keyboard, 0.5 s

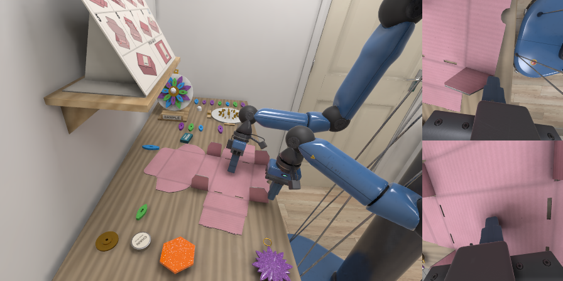R 122 560 695, -20 92 -34, 20 38 90, 0. L 238 525 530, -13 99 3, 96 13 -24, 0. Base. Camera 576, 4 53 85, 100 -7 0

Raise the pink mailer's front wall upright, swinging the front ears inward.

L> a41 r23 w10
